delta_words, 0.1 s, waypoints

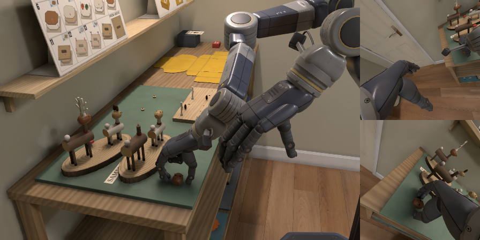R -25 537 733, -3 100 1, -96 -3 28, 41, tips 15 18 125, 24 75 125, 7 75 126, -10 40 66, -21 39 60. L 124 332 512, 0 100 0, 99 0 12, 96, tips 15 12 123, 21 -106 124, 4 -106 125, -13 -107 122, -28 -104 102. Base. Camera 565, -2 45 89, 100 3 0

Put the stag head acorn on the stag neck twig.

R right 0 close 2t500503500i500498500m500498500r500500499l499500500 L away 1 tipaway 0 B500500500
